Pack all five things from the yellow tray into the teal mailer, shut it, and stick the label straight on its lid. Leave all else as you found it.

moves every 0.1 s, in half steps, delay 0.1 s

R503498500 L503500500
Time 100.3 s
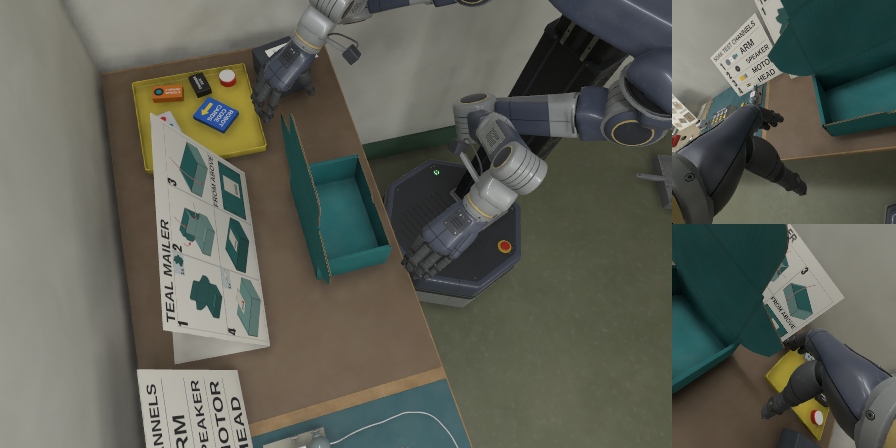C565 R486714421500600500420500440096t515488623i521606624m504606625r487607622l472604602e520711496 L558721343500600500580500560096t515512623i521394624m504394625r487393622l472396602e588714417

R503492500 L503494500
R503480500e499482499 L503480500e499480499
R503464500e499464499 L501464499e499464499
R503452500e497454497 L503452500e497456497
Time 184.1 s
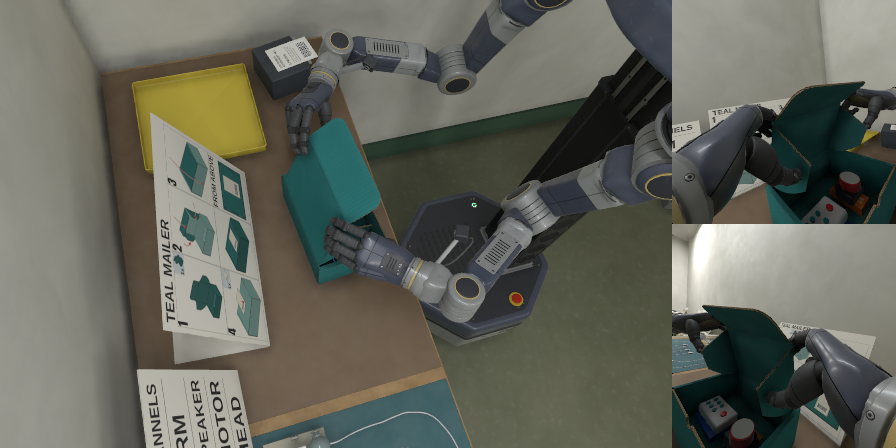C565 R501716395505557418446433450067t515507625i524590626m506587626r490540563l479539557e583725460 L519716348447557563574568500069t515495624i521411626m504411626r488411622l473410609e613724368

R525536507489492518500 L525536510496508520500
R521538505495494513500t500499500r500500501l500500501 L519538509495504513500
R515540502500498508500i500499500 L512538508495502507500
R510532502501500504500t500499500 L507532505496500504500
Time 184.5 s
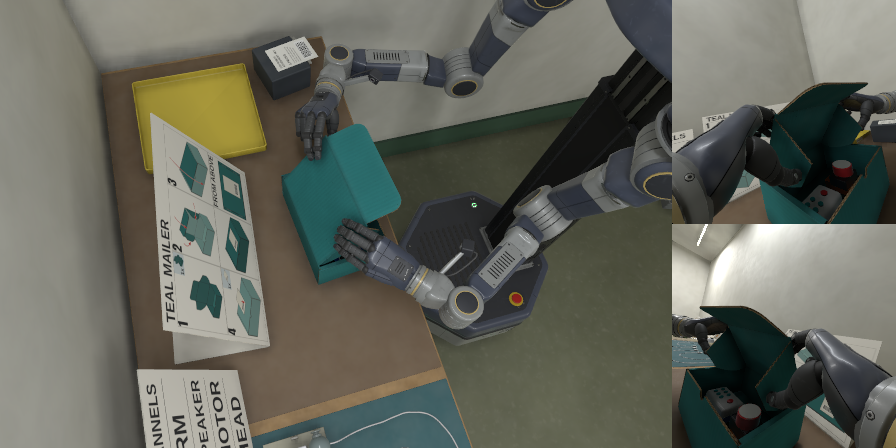C565 R505724396502552415457424452067t515506625i524590626m506587626r490540564l479540558e588727459 L523724350443553564564576494070t515496624i521411626m504411626r488411622l473408608e621727367

R507524499503500503500 L506524503497500500500t501500500
R504512499t501499500r500500501 L504512502499500499500
Rm500501500
Rl500499501
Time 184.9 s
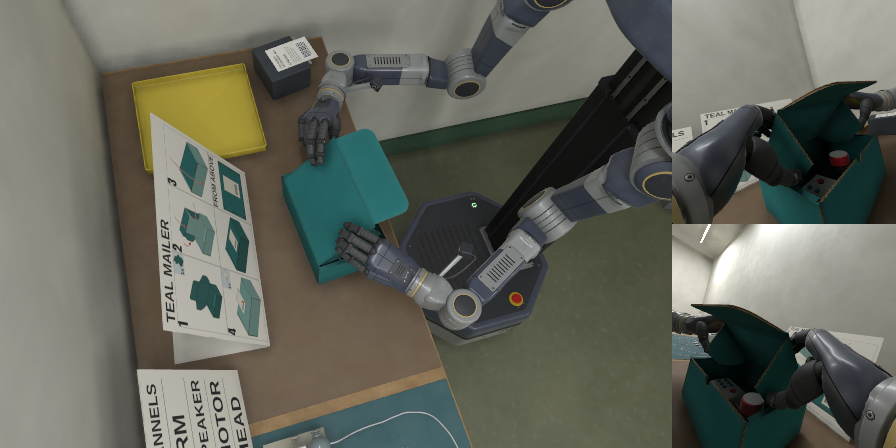C565 R506729396501553415458423451069t514505625i524591625m506587626r490540565l479539559e589727459 L524728351443554563564576493070t515496624i521410625m504411626r488411622l472408608e624727366

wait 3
L501500501
hold
hold
R500498503501502499500 L502494493t501504500i500497500m500496500r500496500l500497499
R495496507501506499500 L502488485i499496500
R494496508503510497500 L504478472500498500500t501504500i500497500
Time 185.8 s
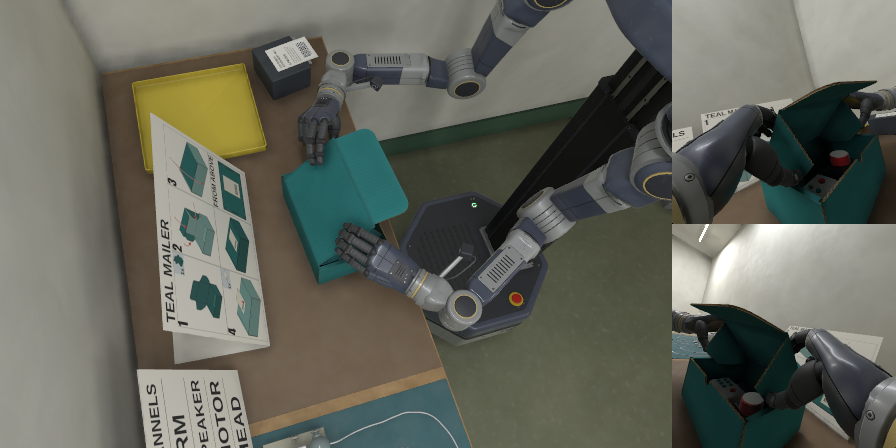C565 R506728397501554416457424451069t515505625i524591625m506587626r490540565l479539559e589727459 L524728349443554563564576493074t515498624i521409626m504409626r488408622l472406607e623727366

R492498510503510497500 L504470463499496499500t501496500i500504500m500505500r500505500l500504502
R495504507501506499500 L507462469496490493500t500495500i500504500m500505500r500505500l500505502
R500508503500504500500 L509456483493484490500t499495500i500504500e508502506
R503510500 L513454499491478487500t499497500i500501500
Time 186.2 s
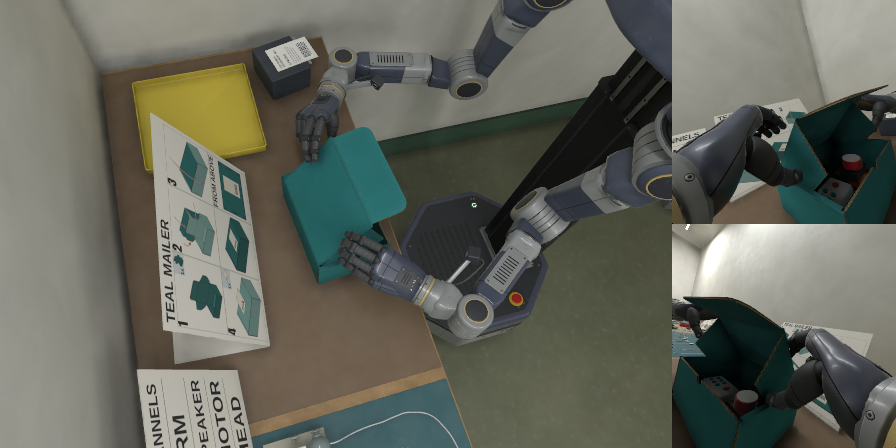C565 R504729398497555417453425452069t515505625i524591625m506588626r490540565l479539559e591727459 L525721343442557558567574495070t516496624i521411626m504412626r488411622l473409609e619727365

R503508500 L514450509489474483500t500497500i500501500
L515448513488472481500t500498500m500501500
L513446515488472481500t500499500i500501500
L511446515488472481500t500501500
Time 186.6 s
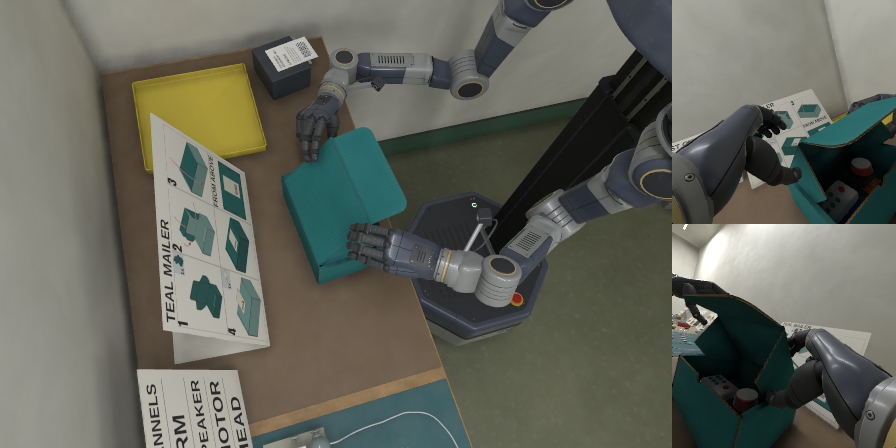C565 R504729398496555416453425453069t516507625i524593625m506589626r490540565l479539559e591728459 L528710344441569541577564503066t515493624i521412626m504412626r488412622l473410609e628728366

L509448516488472481500
L509452519488472481500
L506458524487472480500e454480550
L494470541485474478500e453474562
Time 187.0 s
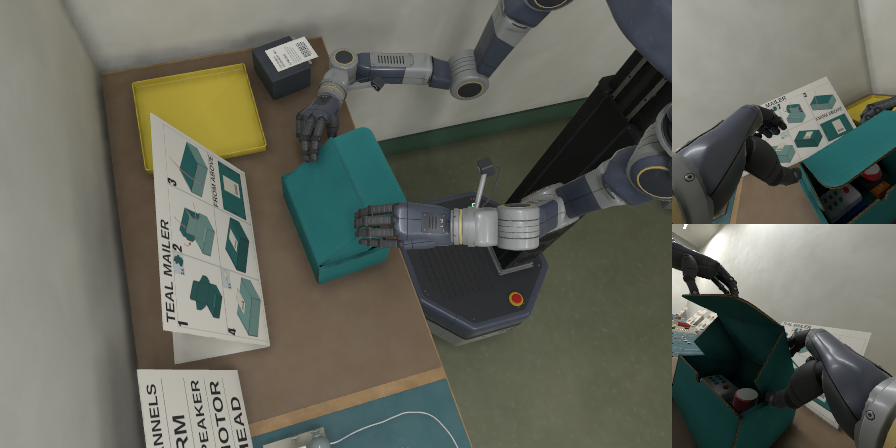C565 R504729399496555417453425453069t516507625i524593625m506589626r490540565l479539559e591728459 L530700347445581522583553515066t515494624i521412626m504413626r488412622l473410609e625727369

L483484559487476477500e462470565
L474496572486478475500
L469502582484478474500
L468504583483480475500
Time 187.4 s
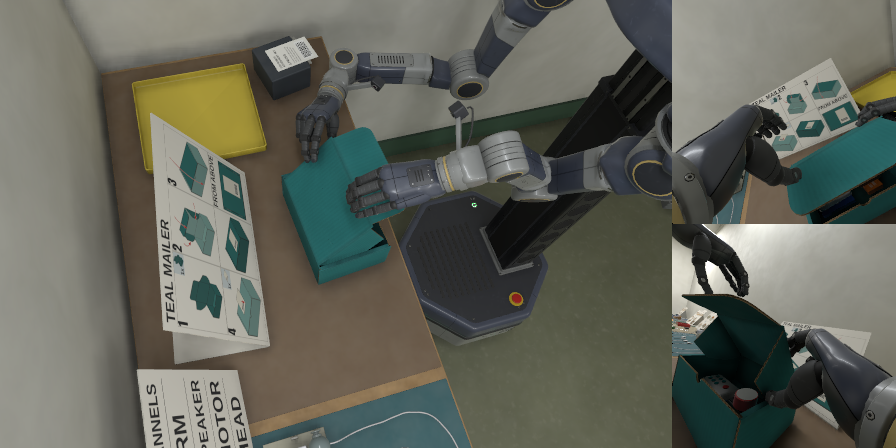C565 R504729399496555417453425453069t516507625i524593625m506589626r490540565l479539559e591728459 L525697361458591505588539526066t515494624i521412626m504413626r488412622l473410609e616721383

L470504576484482477500
L478502556488486484500
L487500533493490490500
L497500514496494496500
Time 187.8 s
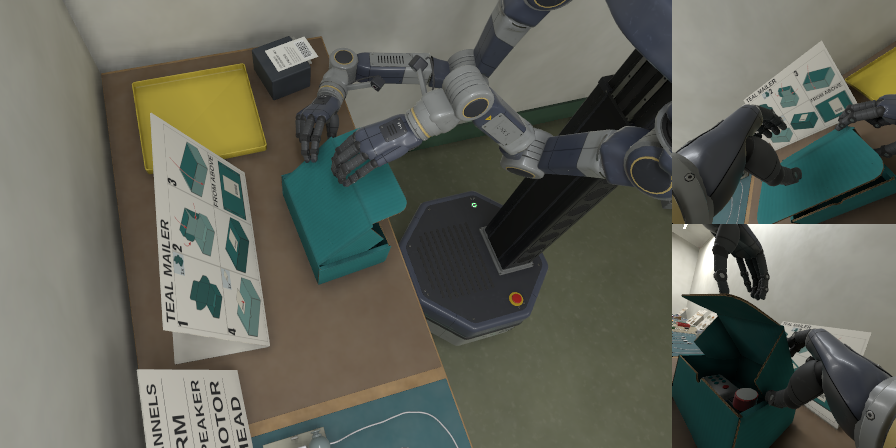C565 R504729399496555417453425453068t517507625i524593625m506589626r490540565l479539559e591728459 L520698375473596491590529534066t515494624i521412626m504413626r488412622l473410609e611713394

L500500503
hold
hold
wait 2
L503500497
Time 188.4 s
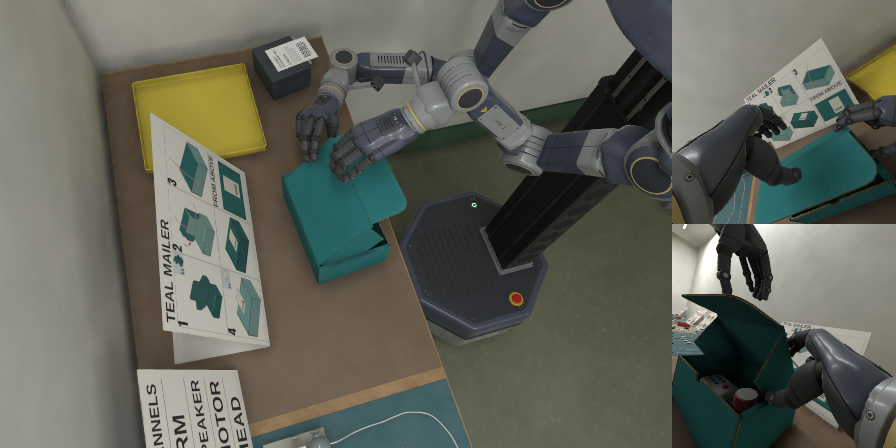C565 R504729399496555417453425453068t516507625i524593625m506589626r490540565l479539559e591728459 L519698376474596489589528535066t515494624i521412626m504413626r488412622l473410609e611711396

L503502494
hold
hold
hold
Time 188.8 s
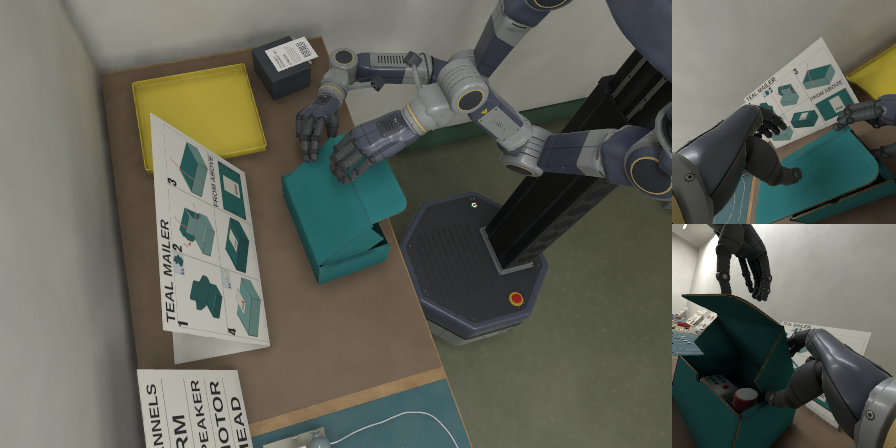C565 R504729399496555417453425453069t516507625i524593625m506589626r490540565l479539559e591728459 L519699376474596490589528535066t515494624i521412626m504413626r488412622l473410609e611712395

L506506500503502494500
L510516502503502489500
L513528499505500487500e503498506
L514536501505500487500
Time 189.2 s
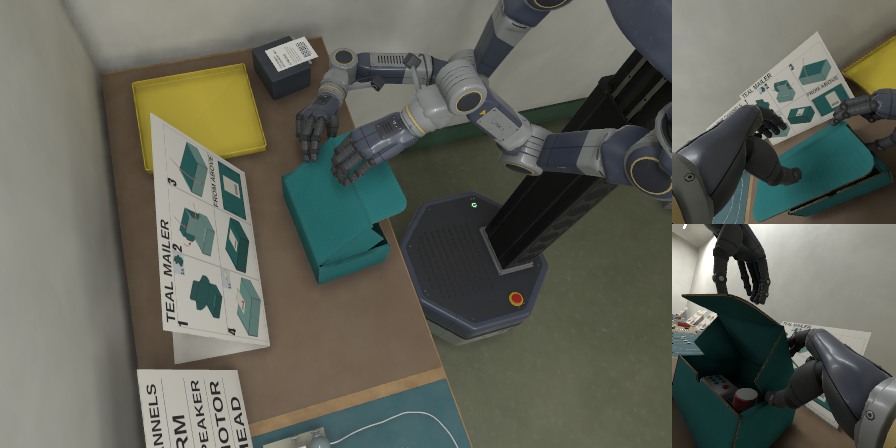C565 R504729399496555417453425453068t517507625i524593625m506589626r490540565l479539559e591728459 L521701376479597491591523535066t515494624i521412626m504413626r488412622l473410609e610711396

L513540502503500492500
R503504497 L508544500
L504544499498500504500
Rm500501500 L500542497497500508500
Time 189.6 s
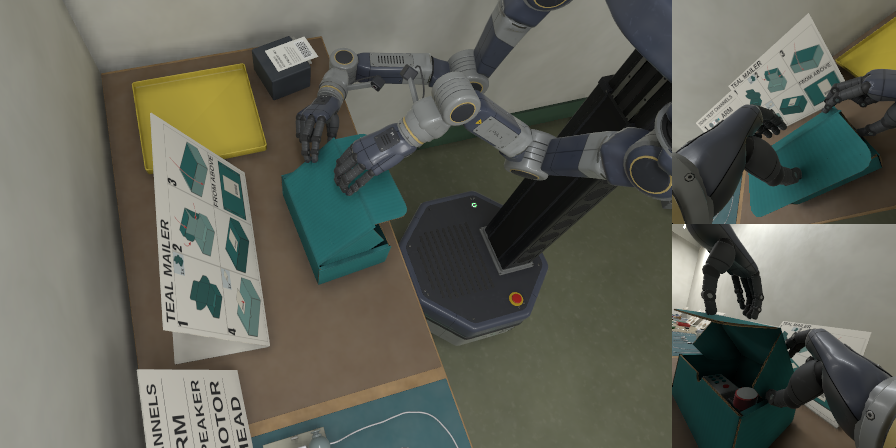C565 R504730399496555417453425453065t517509625i524590626m506588626r490540565l479539559e591728459 L523711377484598493592518536066t515494624i521412626m504413626r488412622l473410609e614714394

Rt498495500r500500501l500500501 L496536496495500515500t500499500
Rt498494500 L489532494493500520500
L486530491t500496501
Rt498492499 L483526491498500504500
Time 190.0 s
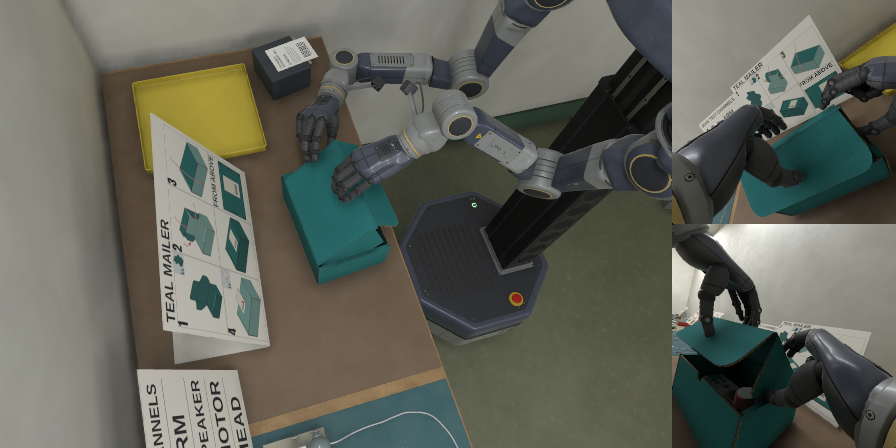C565 R504730399496555417453425453065t516509625i524590626m506589626r490540566l478539560e591728459 L521718376474596490590528534069t515497624i521412626m504413626r488412622l473410609e621721387

Rt498491499 L479524489501500499500t501494501
L476520489502500493500
Rt497490499 L481514491503500492500t501494500
Rt497489499 L485510492503500492500t501493500
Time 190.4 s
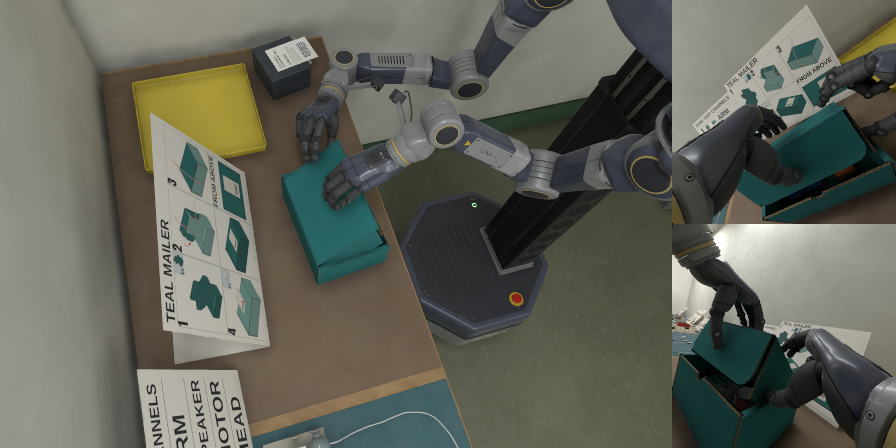C565 R504730399496555417453425453066t516508625i524589626m506589626r490540566l478539560e591728459 L517722374477597491591525535068t515496625i521412626m504413626r488412622l473410609e620720386

hold
Rt497488499
Rt496487499 Lt500494500
Rt496487498
Rt496486498
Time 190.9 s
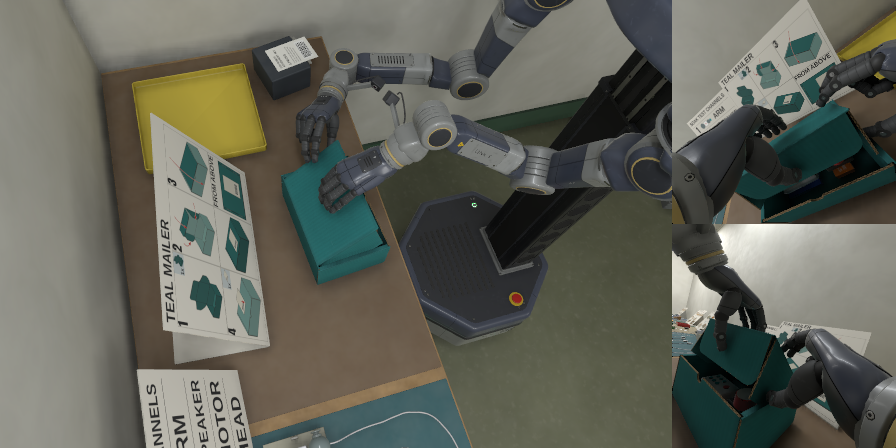C565 R504729398496555416453425453067t516507625i524589626m506589626r490540566l478539560e591728459 L515723374480598492591521535066t515494624i521412626m504413626r488412622l473410609e617719388

hold
Rt496485498 L501506499
Rt496484498 L504514499500500503500
L506522500498500507500
Rt496482497 L510526502495500513500
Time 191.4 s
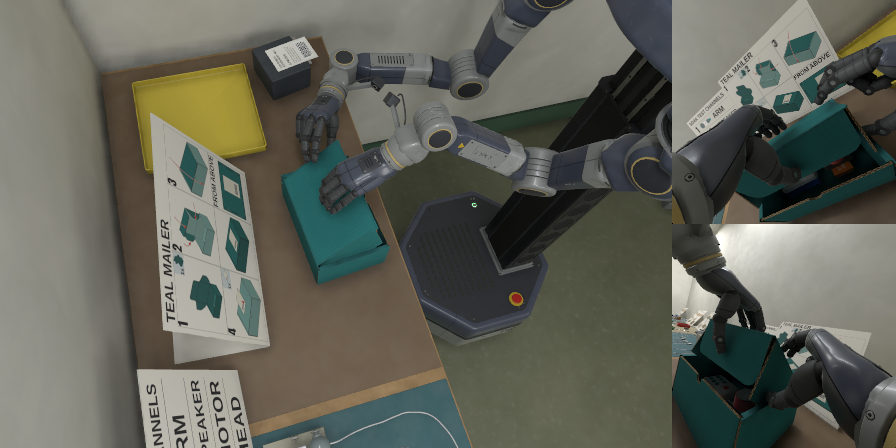C565 R504729398496555416453425453068t515506625i524589626m506589626r490540566l478539560e591728459 L516725374480598492591522535065t515493624i521412626m504413626r488412622l473410609e618720387

R503506500 L515526505492500518500t501496500
R503504500t496481496i500503500m500504500 L518526505492500521500t501501501i500497500m500496500r500497500l500497499
R498496504t496481496 L518518505497500511500t501502501i500497500m500496500r500496500l500496499e535514473
R495488513 L515510505503500494500t500503501i500497500m500497500
